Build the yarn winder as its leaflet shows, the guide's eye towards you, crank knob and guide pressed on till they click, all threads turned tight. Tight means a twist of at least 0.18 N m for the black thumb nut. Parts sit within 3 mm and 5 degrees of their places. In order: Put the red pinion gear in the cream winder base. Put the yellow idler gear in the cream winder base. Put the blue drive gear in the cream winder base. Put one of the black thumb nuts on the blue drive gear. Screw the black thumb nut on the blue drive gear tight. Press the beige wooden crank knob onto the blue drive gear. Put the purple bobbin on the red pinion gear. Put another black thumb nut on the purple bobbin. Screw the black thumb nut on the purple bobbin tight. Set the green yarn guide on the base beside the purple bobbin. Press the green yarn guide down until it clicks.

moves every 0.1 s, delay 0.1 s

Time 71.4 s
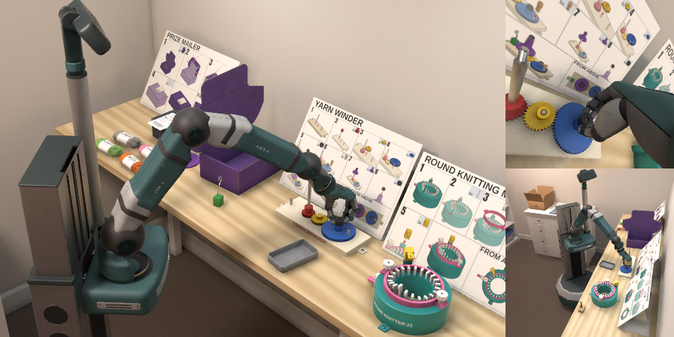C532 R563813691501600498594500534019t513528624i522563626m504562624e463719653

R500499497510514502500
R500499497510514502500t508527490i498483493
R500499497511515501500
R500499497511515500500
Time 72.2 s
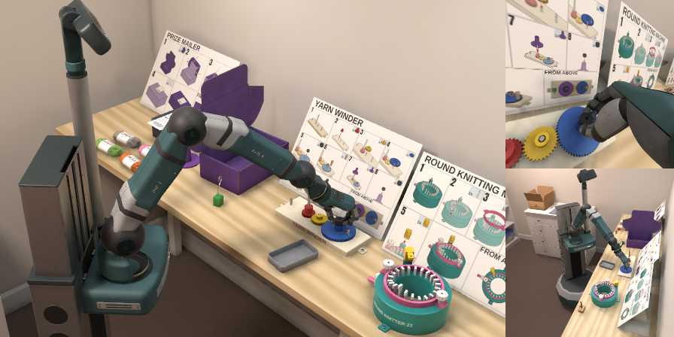C532 R563812690503595530600500492019t511529624i521563626m504563624e461717651

R499500498508509499500
R500499498506506499500
hold
hold
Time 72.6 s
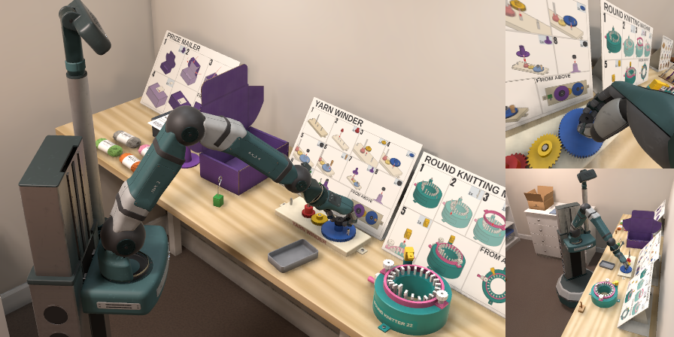C532 R563812690509591541598500478019t515529624i521563626m504564625e460716651

Rt506519494i500486495m500493498
R500499498t502507499i500495499m500498500
Rt500499500i500501500m500501500
Rt500497500i499504500m500503500
Rt500496500i499505500m500505500
Rt501494500i500508499m500508500
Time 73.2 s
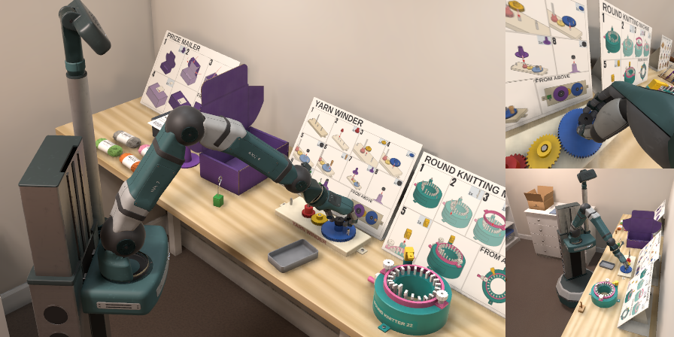C532 R563812690509591541597500478024t514526624i521565626m504565625e460716651

Rm500505500
Rt500498500i500503500
hold
R500500501t500501500i500499500
hold
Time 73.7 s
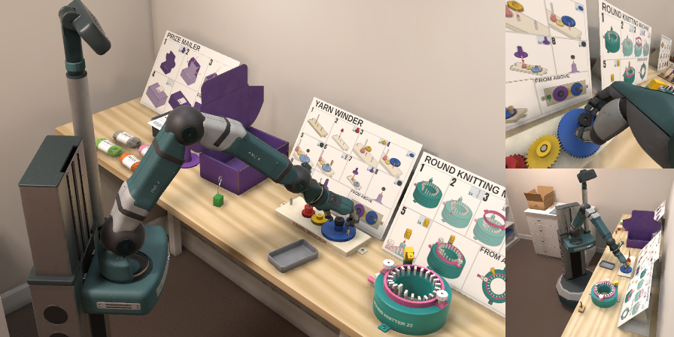C532 R563812690509591541597500477035t515522624i521572626m504571625e460716651

hold
hold
R498487500t500498500i500502500m500502500
R494474502500499500500
R482467509499496500500
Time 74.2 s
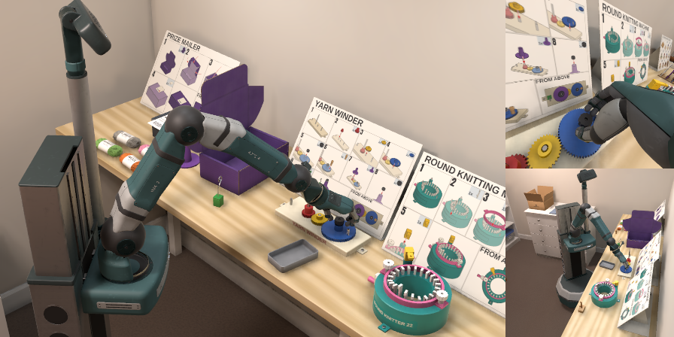C532 R563812690509591541597501478034t515522624i521571625m504571625e459715650

R470468516498493500500
R460473520498491500500
R455478523498490500500
R453483525497489500500
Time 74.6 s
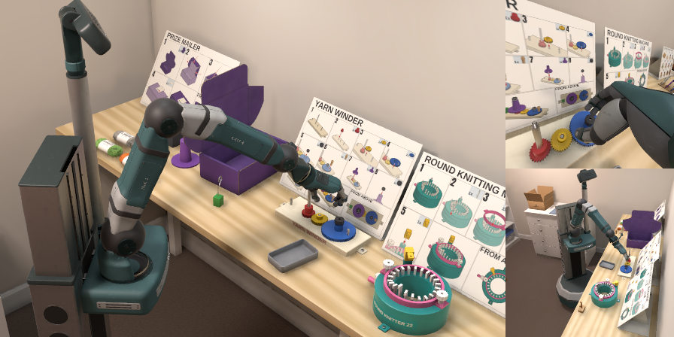C532 R551797695506591540599499486038t515520624i521573625m504573625e446709648

R451486526497488500500
R451488526497487500500
R450489527497487500500
R450490528497486500500
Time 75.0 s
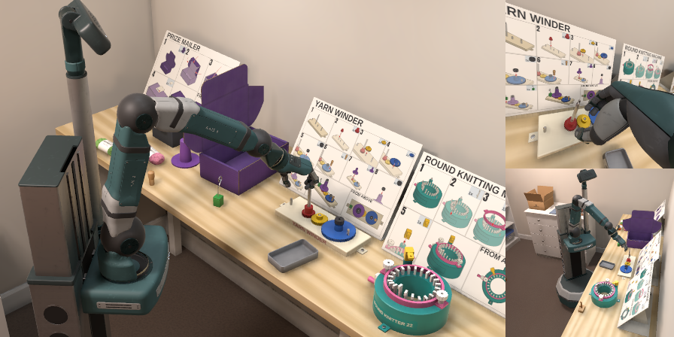C532 R530790705501593536600498504038t515520624i521573625m504573625e431705645

R450490528497485500500
R449490528497485500500
R449489529497484500500
R450488529497483499500
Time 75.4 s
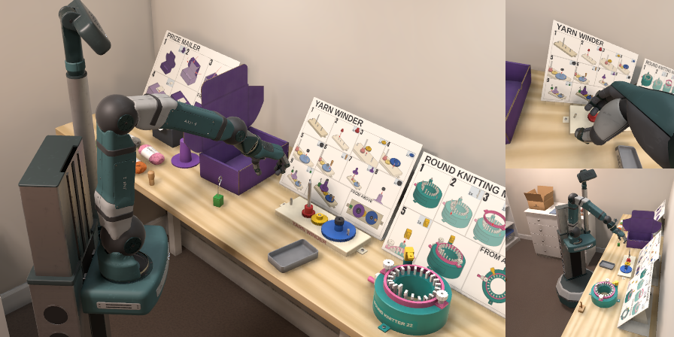C532 R509786715495595531597497525038t515520624i521573625m504573625e420704640

R450487529497483499500
R449485529497482499500
R450483529496481499500
R452481528496481498500
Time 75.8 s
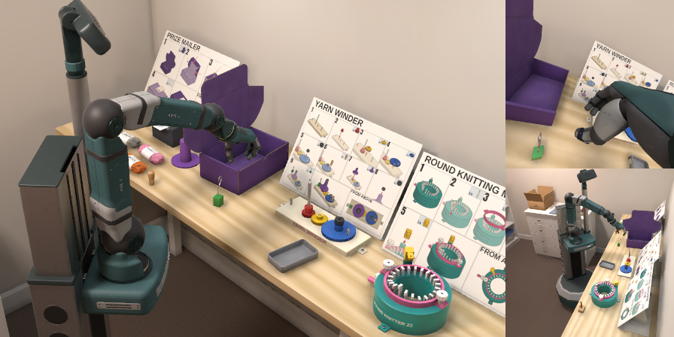C532 R488780726490596524587497549038t515520624i521573625m504573625e414704634

R453480527497482498500
R454480526497482498500
R455480526497482497500
R456482525497481497500
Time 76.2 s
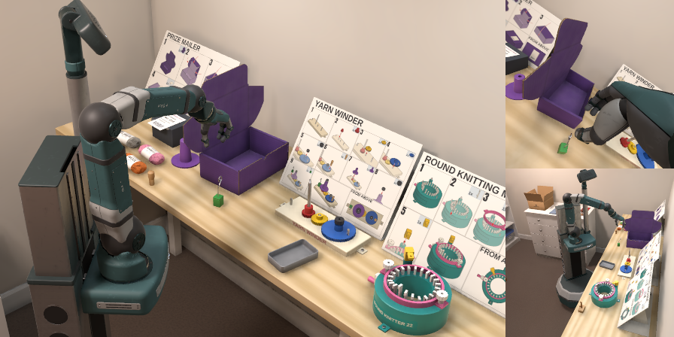C532 R470772736489598516571497571038t515520624i521573625m504573625e413704631

R456484524497482497500
R455487524497482497500
R454491524497481497500
R453497524497481496500
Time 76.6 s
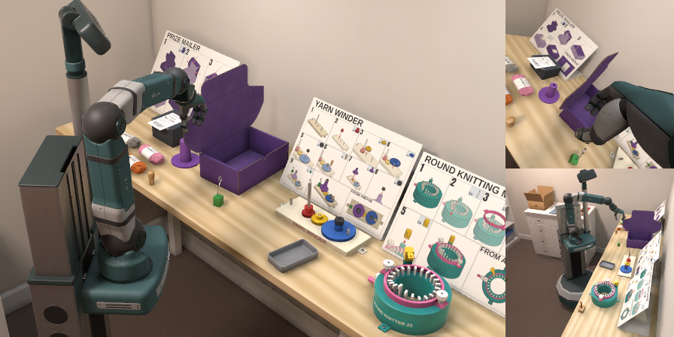C532 R454765744491599509552497586038t515520624i521573625m504573625e415704632

R453505524498482497500
R453517523498483497500
R455529521498484497500
R463539517499487497500
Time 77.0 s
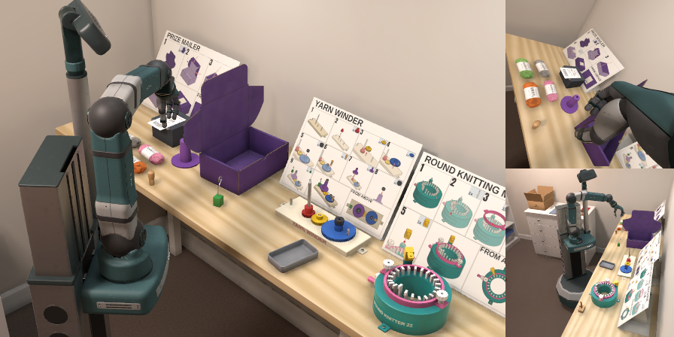C532 R434767755496600502523499597038t515520624i521573625m504573625e418704638

R471547512500490498500
R478552509500493499500
R485553506500496499500
R491549503500497500500
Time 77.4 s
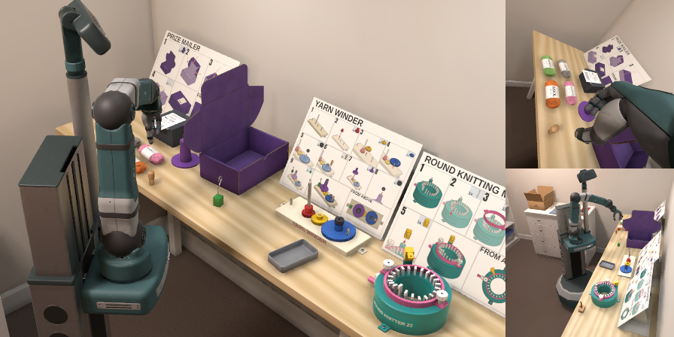C532 R422786760499600500508500600038t515520624i521573625m504573625e418704648

R495540501
R497527500
R498515500
R499507500
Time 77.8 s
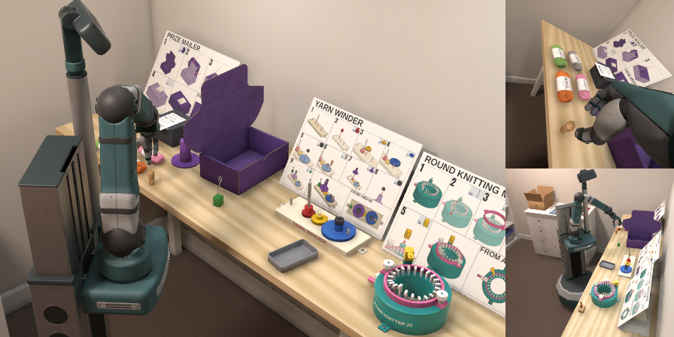C532 R419803761500600500505500600038t515520624i521573625m504573625e418706656

hold
hold
hold
R499513500500499500500t500503500i500499500
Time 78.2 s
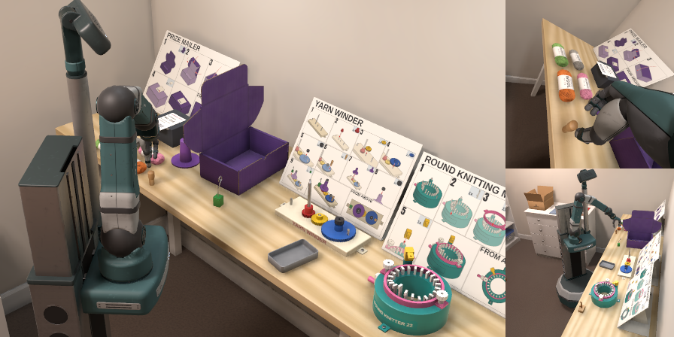C532 R419805761500600500505500600038t515520624i521573625m504573625e418706657

R499527500t501512498i500494499m500497500
R499530500501499500500t501505500i500498500m500499500
R499526499t501513497i500492498m500495499
R499517499t500495501i500501501m500499501
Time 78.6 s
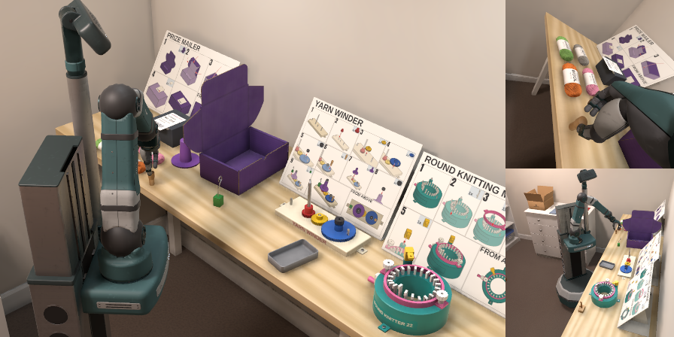C532 R419815761500600500504500600028t516528624i521570625m504572625e419707663

R500510500500500500500
Rm500501501
hold
hold
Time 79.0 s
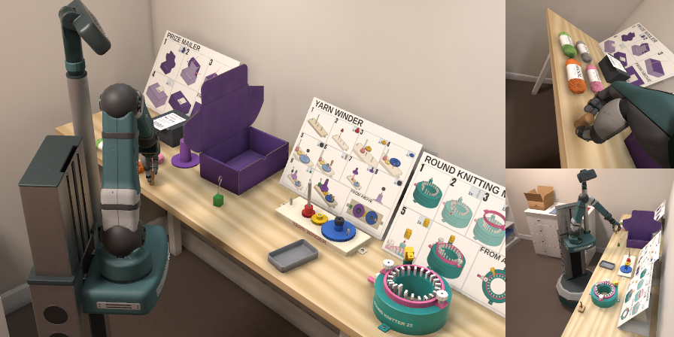C532 R419819761500600501504499600032t515523624i521570626m504571626e419708666

Rt500505500i500494500m500494500
hold
Ri500494500
Rt500504500i500494500m500494500
Rt500504500i500494500m500494500
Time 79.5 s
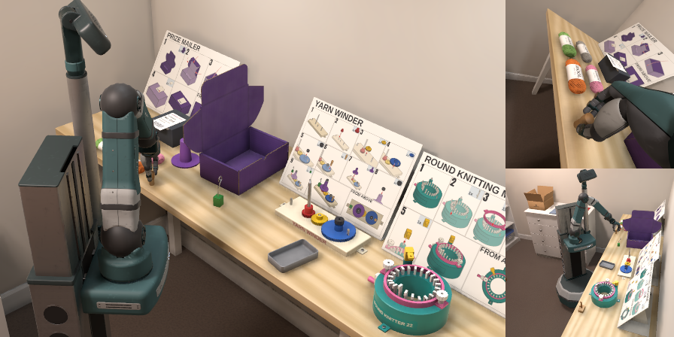C532 R419819761500600501504499600022t516528624i521564626m504565626e419708666

Ri500494500m500494500
Rt499499500i500498499m500494499
Rt500504499i500496499m500499499
Rt500510497i500494497m500498498
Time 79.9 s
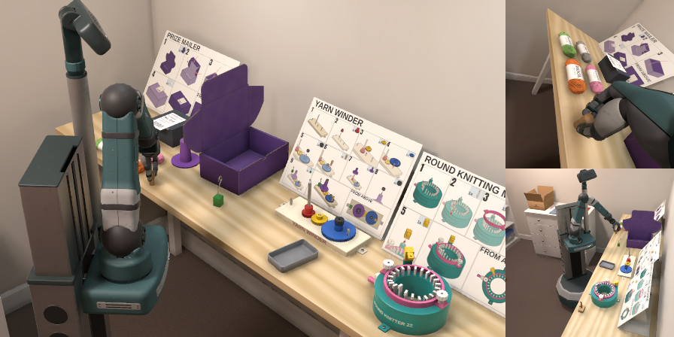C532 R419819761500600501504499600017t515528625i521560626m504560626e419708666

Rt501515496i500492498
R500493499t501512497i500494498m500497499
R500479499i499493498
R501464499
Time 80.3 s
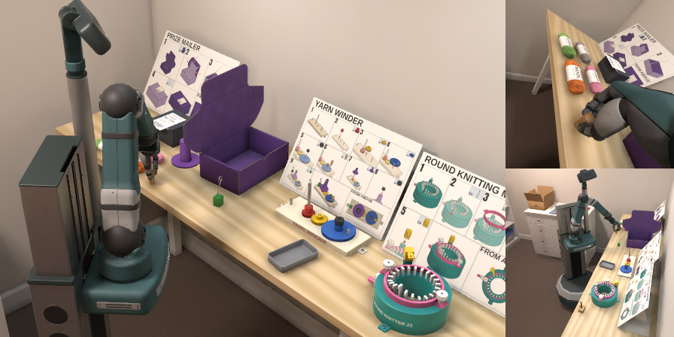C532 R419818761500600501504499600015t515530624i522560626m504560625e419708665

R503454498m501496498
R505448497500501500500t501511497
R508447495500502500500t501512497i500491497
R512448493499503500500t502514496m500495498
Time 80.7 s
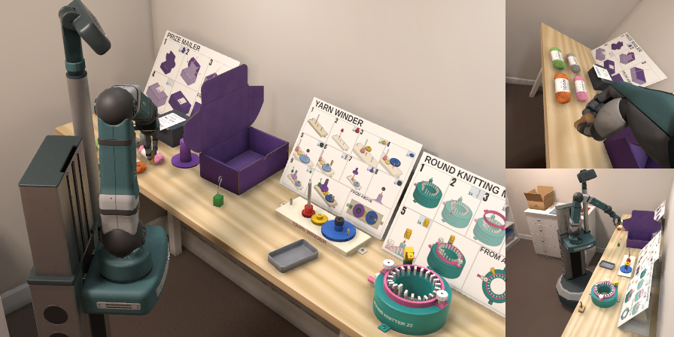C532 R420799760500600501505499600015t515530624i521560626m504560625e418705653

R516449490499504500500i500490497
R522453486500505500500
R528457483500507500500
R534464480499509500500
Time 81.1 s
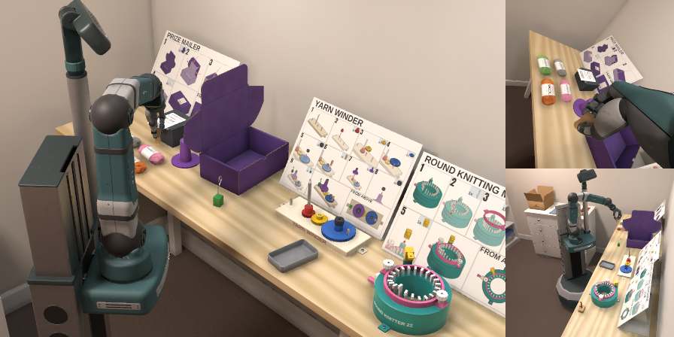C532 R427777756500600501511499599014t516530624i522559626m504560625e418704641

R540471478499511500500
R545479476500512500500
R548486474500513499500
R551492473499514499500
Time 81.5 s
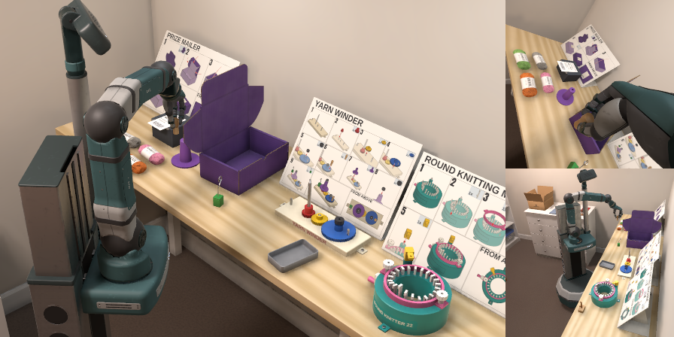C532 R445763745500600501529499596014t516530624i522559626m504560625e416704632

R552497474499514499500
R553500475499514499500
R554503475500515499500
R555505476500515499500
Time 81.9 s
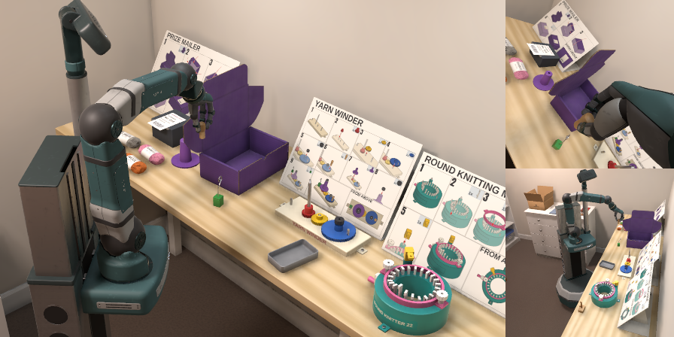C532 R465762735500600500548500588014t516530624i522559626m504560625e413704630

R555507476499514499500
R555509476499514499500
R554512477500514499500
R554513477500513499500
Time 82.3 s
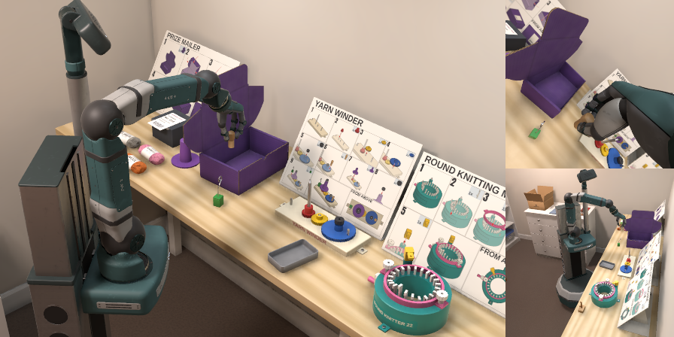C532 R487764726500600500565500576014t516530624i522559626m504560625e414704634

R554515476499512499500
R552517476499512499500
R551518475500511499500
R550519475500511499500
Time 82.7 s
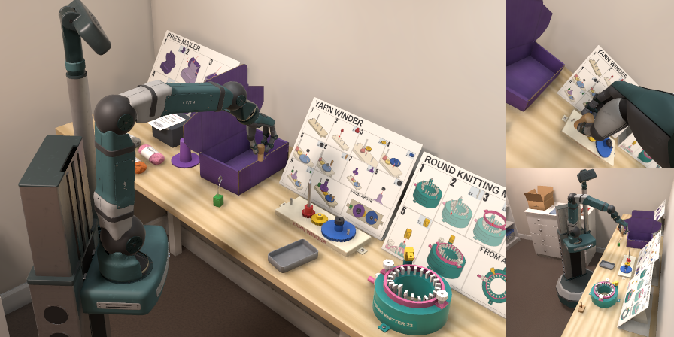C532 R509771717500600500578500562014t516530624i522559626m504560625e420704640

R550520475500510499500
R549522474500510499500
R548522473500510499500
R547523472500509499500
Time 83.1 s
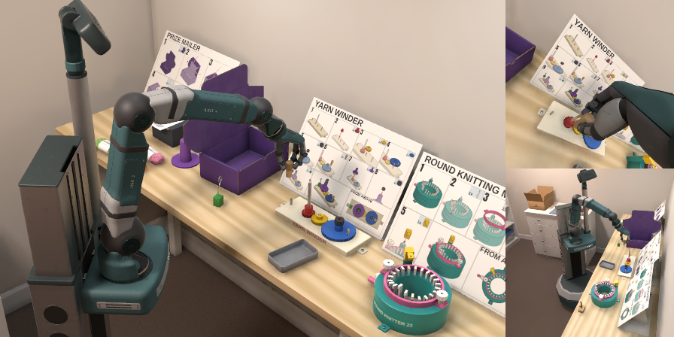C532 R527778709500600500586500551014t516530624i522559626m504560625e430705646

R546524473500509499500
R546524473500508499500
R545525472499508500500t503515496i498490496m500496499
R544525472500508500500
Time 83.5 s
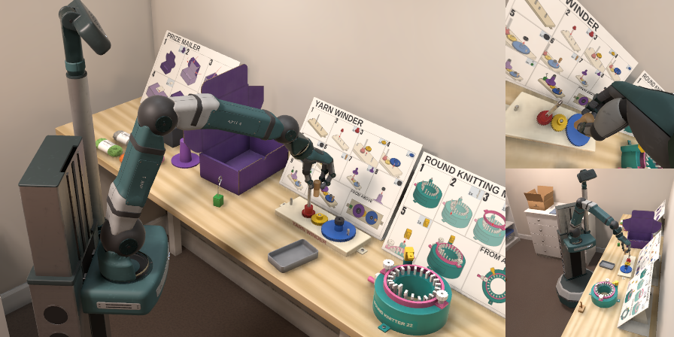C532 R549789697500600500592500538014t516530624i522559626m504560625e444709650

R543525472500507499500
R537522475500506499500
R528518480500504499500
R519512486500503499500
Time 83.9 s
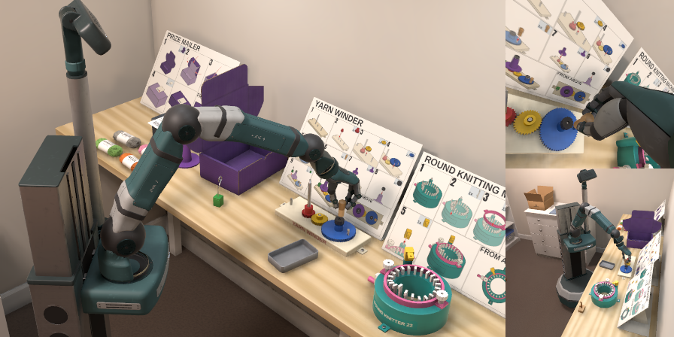C532 R565798686499600500596501528014t517531624i521560626m504559625e458715651

R511507492
R505504496
R502501498500500499500t501514495
hold
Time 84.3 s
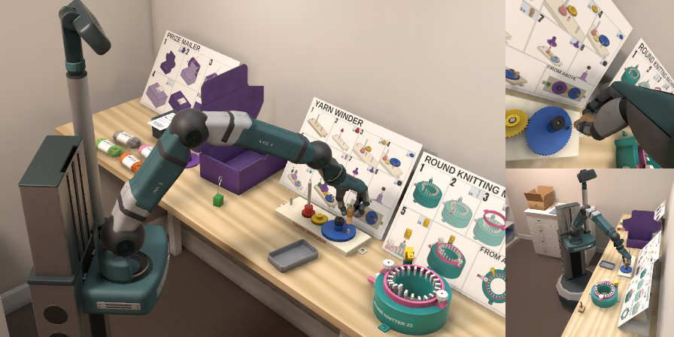C532 R570801684500600500596500527014t517531624i521560626m504559625e463718651

hold
hold
hold
Rt500514496
hold
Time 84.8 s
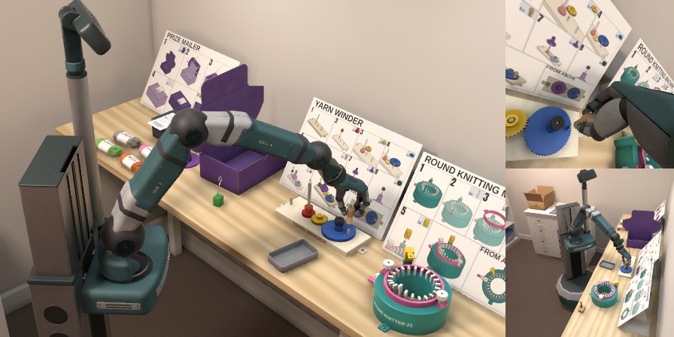C532 R570801683501600500596499527014t517531624i521560626m504559625e463718650

hold
R500501500
R499503500501501500500
R499504500
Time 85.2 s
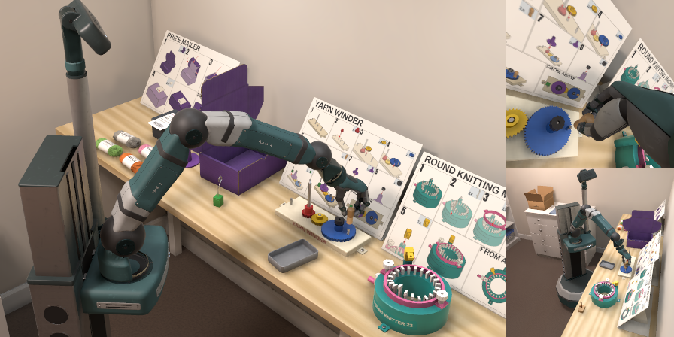C532 R570801683501600500596499526014t516530624i521559625m504559625e463718650

R499504501501501500500
R500505501501501500500
R500505500501501499500
R500505500501501499500
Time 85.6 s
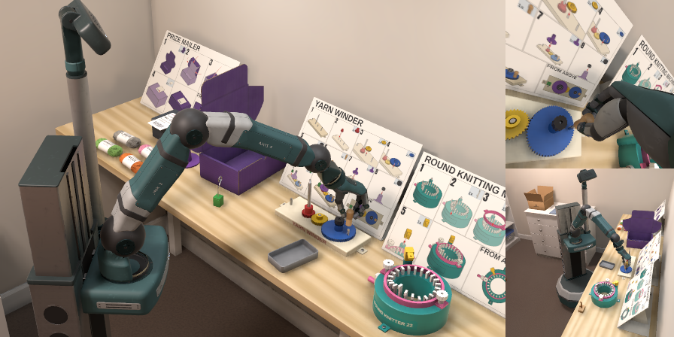C532 R570803684501600502597499525014t516530624i521559625m504559625e463718651

R499505500501501500500
R499506500
R500506500
R500505500
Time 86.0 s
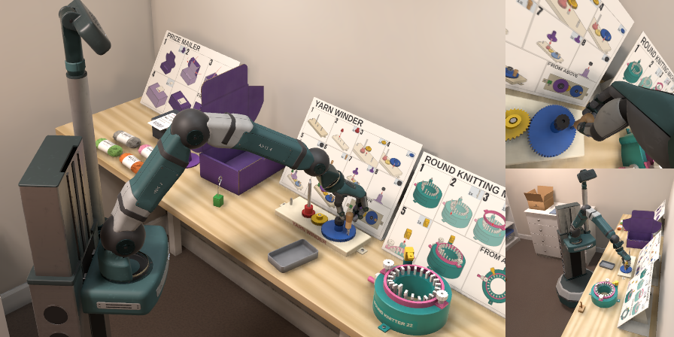C532 R569805684501600503597498524014t516530624i521559625m504559625e463718651

R500505500
R500504500
R500504500
R500505500
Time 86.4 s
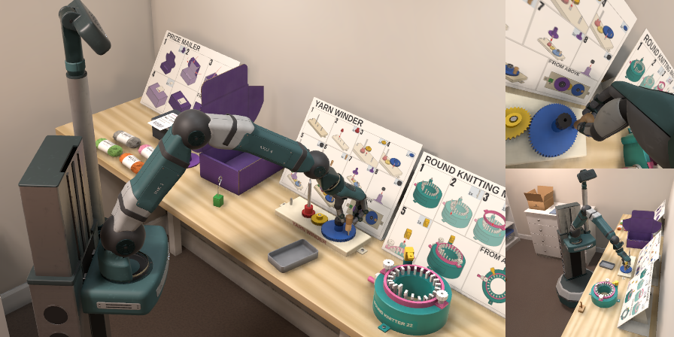C532 R569807684501600503597498524014t516530624i521559625m504559625e464719651

R500505500
R500505500
R500505500
R500505500
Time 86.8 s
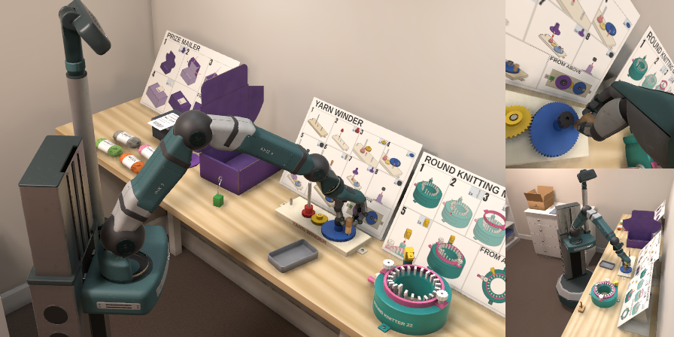C532 R569809684501600503597498524014t516530624i521559625m504559625e465719651

R500505500t500514496m501496498
R500504500
hold
hold
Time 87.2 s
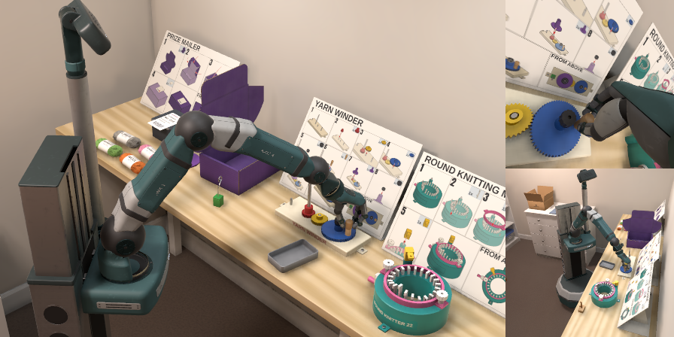C532 R570812684501600503597498524014t516530624i521559625m504559625e466720651

R500501500t500517495i500489496m500495498
R500502500t501522492i499485494m500493497
R500503500t501523492
R500504500t502523492i499485494m501492497
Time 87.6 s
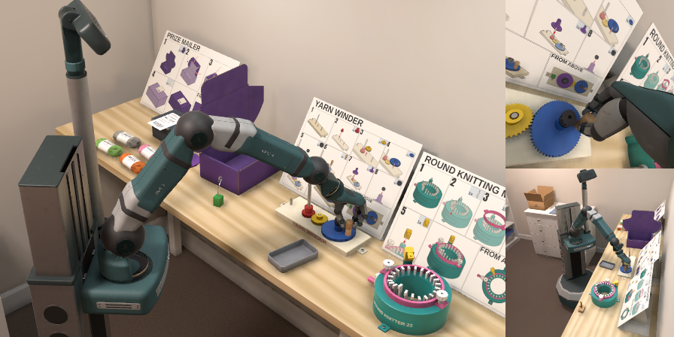C532 R569812684501600503597498524013t515531624i521559625m504559625e466720651

R500505500
R500506500
R500508500
R500509500
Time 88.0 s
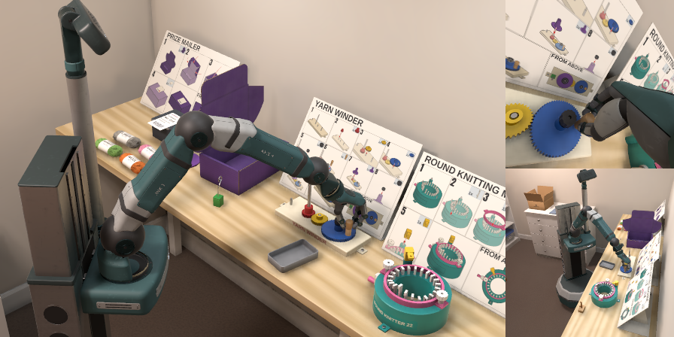C532 R570812684502600503597497524013t515531624i521559625m505559625e466720651

R499510500
R499511500
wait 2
R500507500
R500504500
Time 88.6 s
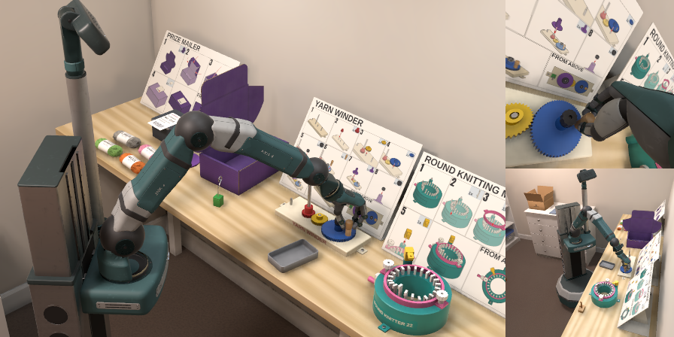C532 R570812684502600503597497524013t515531624i521558625m505559625e466720651

R500502500
R500499500
R500498500
R500498500
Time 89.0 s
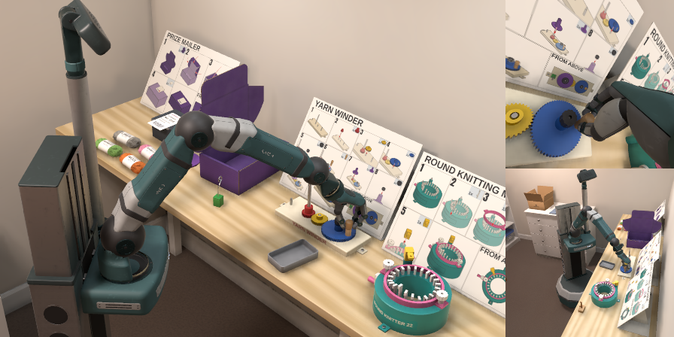C532 R570812684501600503597498524013t515531624i521559625m505560625e466720651

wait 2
Rt501512496i500492497m500496498
R500498500t500501500i500500501m500499500
Rt500498500i500502500m500502500
Rt500496500i499504500m500504500
Rt500491499i500512499m500512499
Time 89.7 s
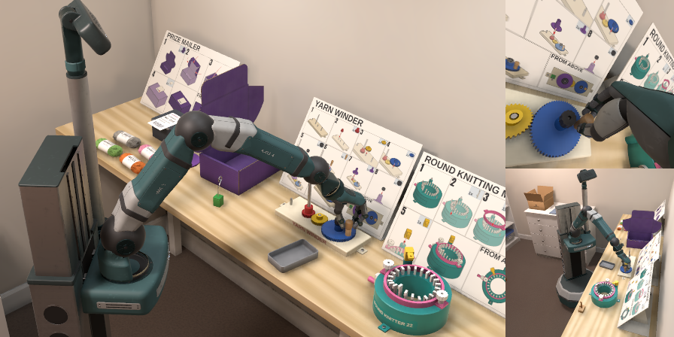C532 R570811684501600503597498524017t515528624i521560626m505561626e466720651

Rt500486499i500517499m500516499
Rt500491500i500512500m500512500
Rt500496500
Rt500501501
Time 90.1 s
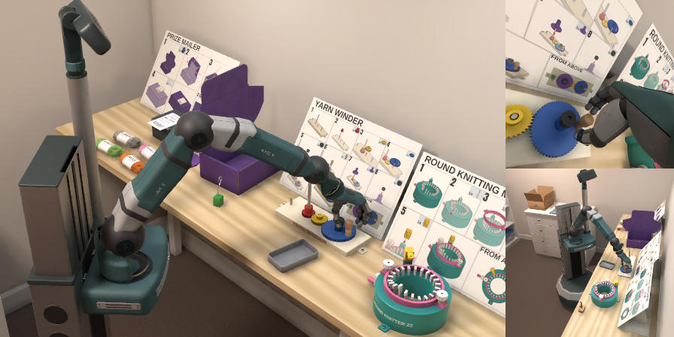C532 R570811684501600503597498524044t515517624i521576625m505576625e466720651

Rm499500500
R500492500
R499479500
R497464502
R495453506500499500500
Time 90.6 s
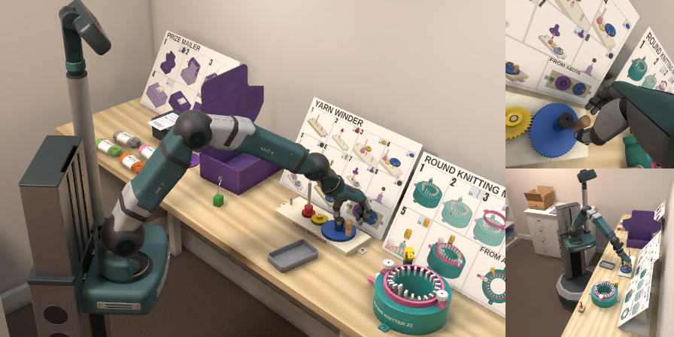C532 R570809684501600503597498524043t515518625i521576625m504576625e464719651

R490450510500498500500
R484450515500496500500
R479454521500495500500
R475459527500494500500
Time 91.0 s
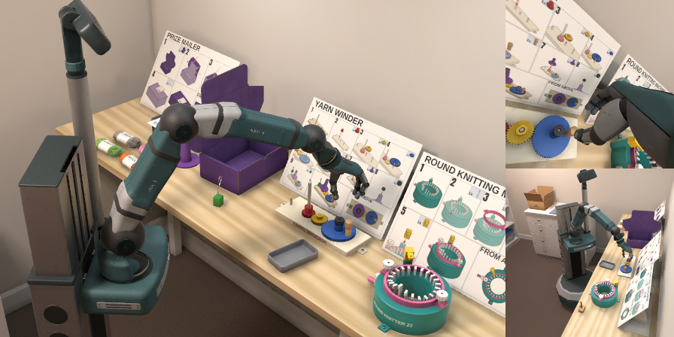C532 R565786688502600503596498527043t515518625i521576625m504576625e455713650

R471465530500493501500
R467469532500492501500
R465473534500491501500
R464476536500490501500
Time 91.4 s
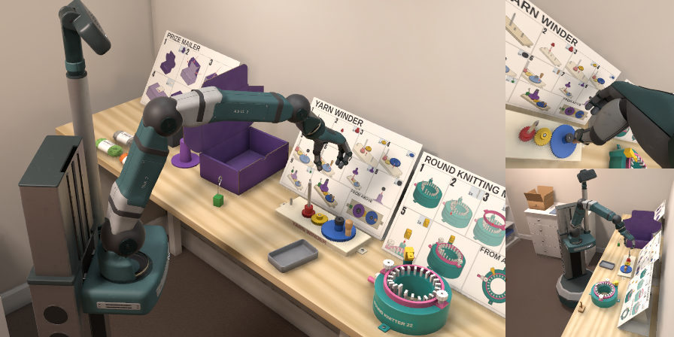C532 R553770701501600503593498537043t515518625i521576625m504576625e446709650

R463479537500490500500
R461481537500490500500
R460482536500490501500
R459483536500490501500
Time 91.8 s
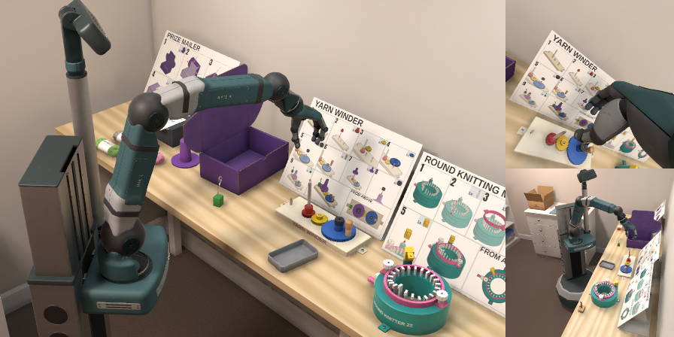C532 R537760715501600502586498550043t515518625i521576625m504576625e437707650

R458483536500489501500
R457482535500489501500
R457482535500489500500
R456482534500489500500
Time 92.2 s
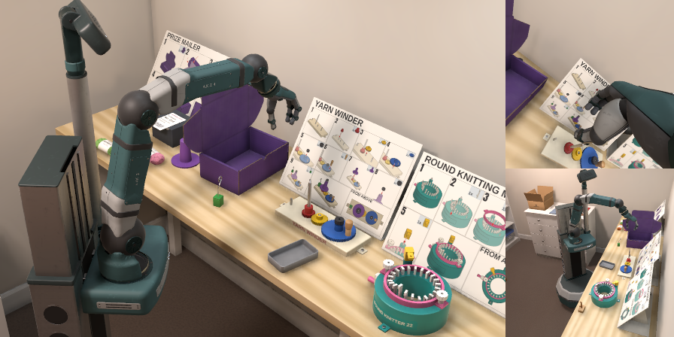C532 R519753730500600502577499564043t515518625i521576625m504576625e431706650

R456483533500489501500
R455483534500489501500
R455484534500489500500
R455484534500488500500
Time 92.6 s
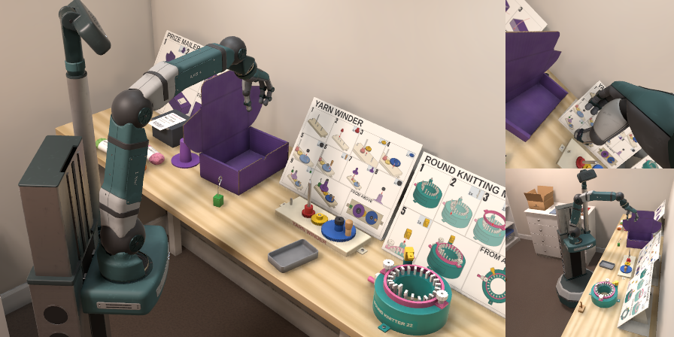C532 R501745743500600501565499576043t515518625i521576625m504576625e428705651

R455485534500488500500
R455487535500489501500
R455489537500489501500
R456491539500489500500
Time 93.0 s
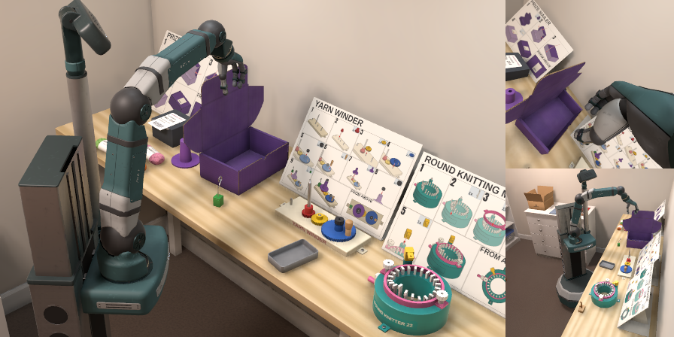C532 R482738757500600501551499586043t515518625i521576625m504576625e427706655

R458494540500489500500
R459498541500489500500
R460505542500490500500
R462514542500491500500
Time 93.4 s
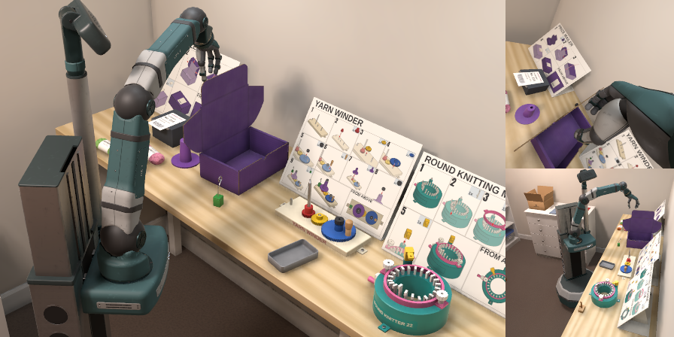C532 R465735773500600500536500593043t515518625i521576625m504576625e428709665

R466525539500492500500
R471535534501494500500
R477542527501495500500
R482548521500496500500
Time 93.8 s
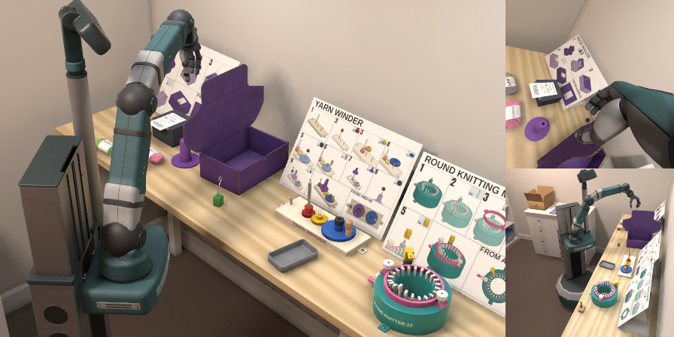C532 R452743788500600499525501597043t515518625i521576625m504576625e427713677

R487552516
R490553512501498500500
R493553508
R495554506
